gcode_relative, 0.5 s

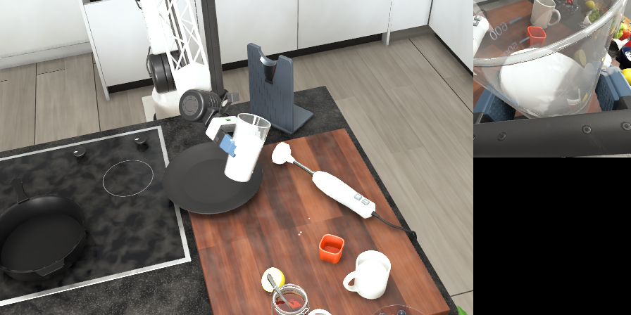R 762 116 231, 87 45 -18, 48 -73 50, 83. Camera 1868 -100 1283, -71 12 -69, 23 97 -7

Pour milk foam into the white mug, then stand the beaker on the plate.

G91 G1 X-65.0 Y-57.1 Z-34.6 A9.8 B6.6 C-1.6 S64.0
